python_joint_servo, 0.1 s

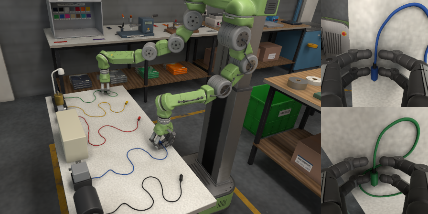R joints 27 30 26 28 148 101 43, 569 -442 -1, 0 0 -100, 19 98 0, 17, tips 18 -17 131, 18 16 131, -18 16 131, -18 -16 131. L joints 5 -35 73 54 144 111 -32, 421 226 -2, 0 0 -100, 99 17 0, 9, tips 18 13 131, 18 -12 131, -18 -15 131, -18 15 130. Torso joints 741. Base. Camera 845 1128 795, -35 -79 -50, -92 38 5
right.servo_j([0.464, 0.527, 0.451, 0.493, 2.592, 1.770, 0.751])
right.gripper.move(0.017)
right.move_thumb(0.018, -0.017, 0.131)
right.move_index(0.018, 0.016, 0.131)
right.move_middle(-0.018, 0.016, 0.131)
right.move_ring(-0.018, -0.016, 0.131)
left.servo_j([0.086, -0.619, 1.272, 0.944, 2.511, 1.942, -0.551])
left.gripper.move(0.009)
left.move_thumb(0.018, 0.013, 0.131)
left.move_index(0.018, -0.012, 0.131)
left.move_middle(-0.018, -0.015, 0.131)
left.move_ring(-0.018, 0.015, 0.130)
torso.move(0.741)
base.move(0.000, 0.000, 0.000)

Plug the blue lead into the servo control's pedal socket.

right.servo_j([0.465, 0.503, 0.469, 0.506, 2.587, 1.778, 0.747])
right.gripper.move(0.018)
right.move_index(0.018, 0.017, 0.131)
right.move_middle(-0.018, 0.018, 0.131)
right.move_ring(-0.018, -0.018, 0.131)
left.servo_j([0.085, -0.620, 1.272, 0.944, 2.510, 1.941, -0.550])
left.gripper.move(0.001)
left.move_thumb(0.018, 0.008, 0.131)
left.move_index(0.018, -0.007, 0.131)
left.move_middle(-0.018, -0.016, 0.131)
left.move_ring(-0.018, 0.016, 0.131)
